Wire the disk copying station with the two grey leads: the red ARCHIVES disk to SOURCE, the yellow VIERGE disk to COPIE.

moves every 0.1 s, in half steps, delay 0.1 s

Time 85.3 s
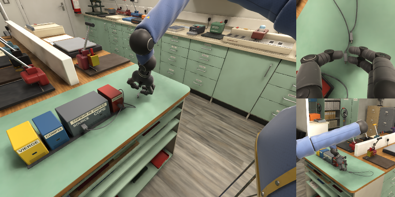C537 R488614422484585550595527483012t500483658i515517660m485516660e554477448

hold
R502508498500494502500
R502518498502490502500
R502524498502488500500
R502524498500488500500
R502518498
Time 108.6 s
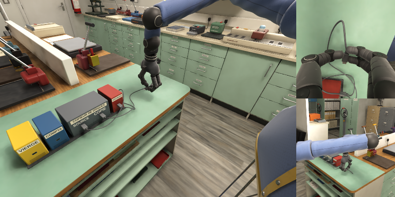C537 R501611421496600507572508431008t500484659i515510660m485517660e593490464

R485482401498534498500e424458474
R475484402498536500500e415458467
R469484405496536501500e419476468
R465488408496536501500e419490468
R460492411498538500500e415494465
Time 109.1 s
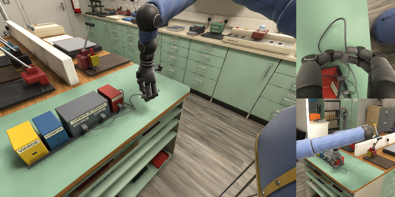C537 R497607395498600507546507411008t500484659i515510660m485516661e571481457

R454492411498540500500e412494459
R450492412496540501500e412468445
R448494414498540502500e413468441
R446496416498538502500e418490444
R443498419498538502500e423508450
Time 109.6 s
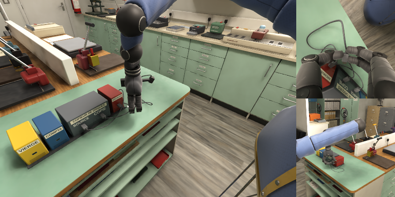C537 R484606371500600506510506401008t500484659i515510660m485516661e546474442

R439498421498538502500e425516450
R437500424498538502500e429516449
R435502424498538502500e430516445
R434500426499534504500e434520444
R434502426501532504500e435514440
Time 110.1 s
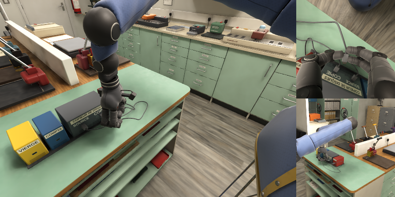C537 R467606350501600505474505404008t500484659i515510660m485516661e524477426

R432504430500532502500e437484424
R428502431498530502500e441484421
R426502433498526502500e444508431
R427506437500524502500e447524436
R425506439500516502500e449526434
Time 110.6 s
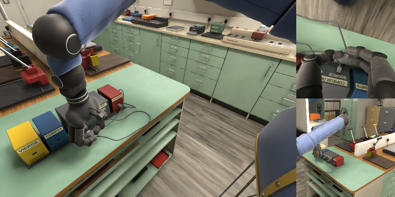C537 R448608331502600505447505415008t500484659i515510660m485516661e507476405

R421506440501508504500e453522434
R420508444e454522429
R420510448e456524427
R419510452e460522427
R422510460
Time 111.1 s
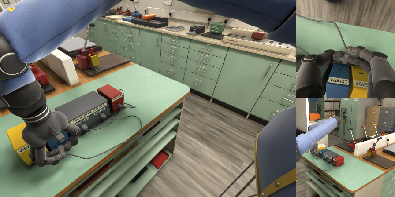C537 R427611316502600505440505420008t500484659i515510660m485516661e494482385

R434508475
R452506488
R475502495
hold
hold
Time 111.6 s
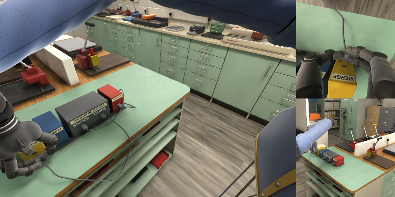C537 R411613310502600505441505420008t500484659i515510660m485516661e487486372

hold
R500498498
hold
hold
hold
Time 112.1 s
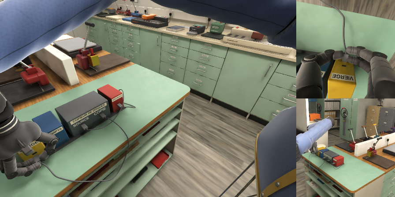C537 R411613310501600505441505420008t500484659i515510660m485516661e487486372

hold
hold
hold
hold
hold
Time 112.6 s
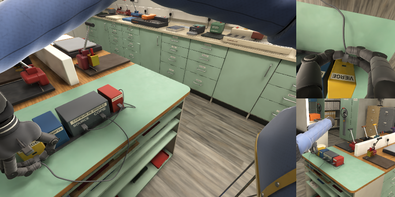C537 R411613310501600505441505420008t500484659i515510660m485516661e487486372

hold
R498498500
R494498503
R491498505
R489498508502500500500
R491500505
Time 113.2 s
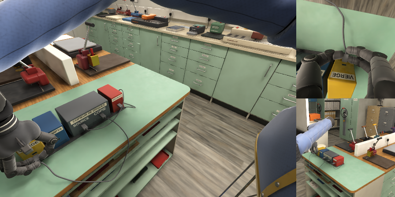C537 R410613311501600505441505419008t500484659i515510660m485516661e487486372

R496502503
R498502500
R498502500
R496500503
R497498504
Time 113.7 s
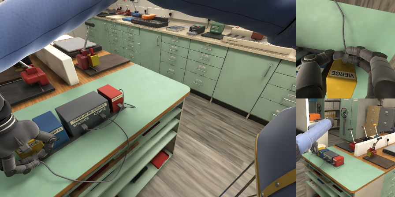C537 R408614312501600506441505420008t500484659i515510660m485516661e487487371

R493498505
R491498507
hold
hold
hold
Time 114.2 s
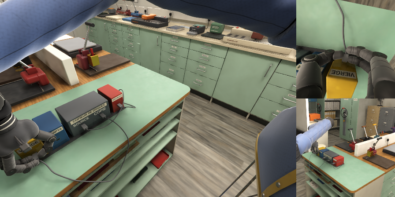C537 R407615313501600506441505419008t500484659i515510660m485516661e487487371

R493496505
R489496508
R489496510
R491498507
hold
hold
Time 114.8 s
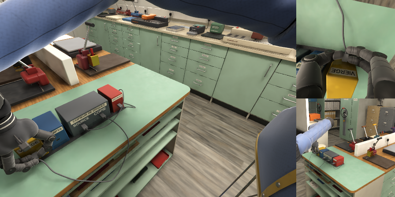C537 R406614313501600506441505419008t500484659i515510660m485516661e486488371

R496498503
R498498500
R500498498
R502496498
hold
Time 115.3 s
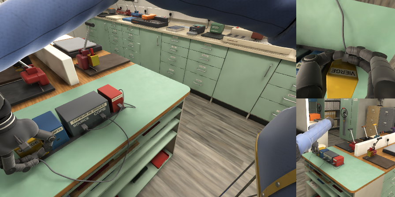C537 R406614313501600506441505420008t500484659i515510660m485516661e486487371

R502498498
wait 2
Rt500515491i500489493m500487493
R500496500t500506496i500498497m500494496
Rt500497499i500508499m500503498
Rt500493500i500511500m500506499
R501488496t500492500i500512500
R505478493i500507501e501486494
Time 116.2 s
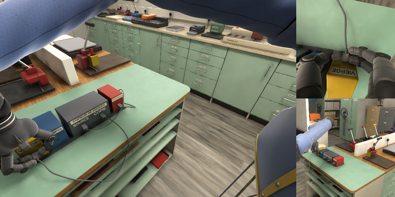C537 R406614314501600506441505420018t500479658i515518660m485520660e487487371

R509466491t500498500i500502500
R514456486t500498500i500502500m500503500
R522448481498502500500t500490501i500510500m500511500
R529438474t500488502i500513502m500513502
R532432471496500501500
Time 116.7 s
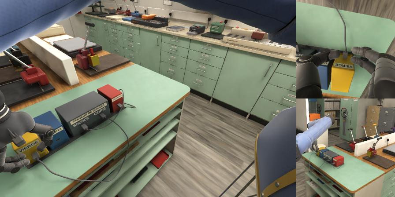C537 R410603310500600505440504420035t500471659i515528660m485528660e489481372

R534434467494500499500m500505501e519446504
R534438469494500499500i500502500e522434497
R534440467496500499500e520448501
R531450472496500499500e513472504
R523462479
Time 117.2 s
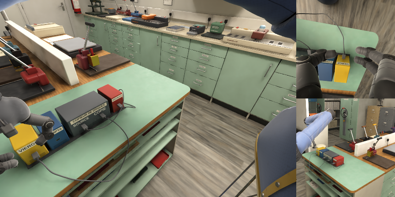C537 R419587302500600501440500420050t500463660i515536662m485535661e494466374

R513478488
hold
hold
hold
hold
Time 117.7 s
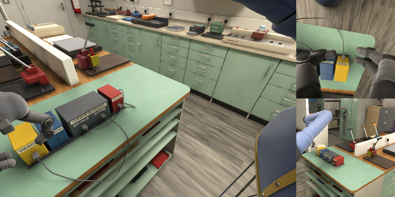C537 R421583300500600500440500420050t500463660i515536662m485535661e496463375

hold
R504498497
hold
hold
hold
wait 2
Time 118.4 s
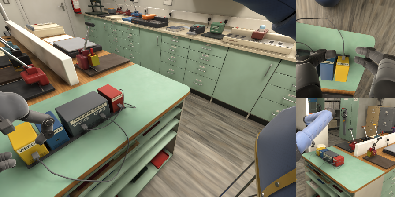C537 R421583300500600500440500420050t500463660i515536662m485535661e496463375

hold
hold
hold
hold
hold
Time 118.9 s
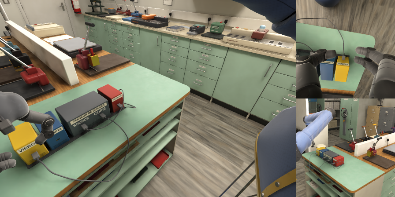C537 R421583300500600500440500420050t500463660i515536662m485535661e496463375

done
